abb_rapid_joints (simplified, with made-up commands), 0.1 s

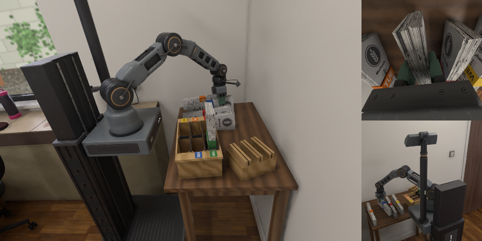R joints -39 57 73 -2 48 -148, 509 359 102, 6 1 -100, 14 -99 0, 27. Torso joints 569. Base. Camera 437 -743 606, -15 86 -49, 99 10 -12
MoveAbsJ [-39.1,56.5,72.7,-2.1,47.6,-147.9], v10, fine, tool0;
g_MoveTo 27.4;
Set_torso [568.6];
Set_base [0.0,0.0,0.0];

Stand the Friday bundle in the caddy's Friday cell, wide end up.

MoveAbsJ [-40.3,49.0,75.1,-6.2,52.8,-142.0], v400, fine, tool0;
g_MoveTo 21.5;
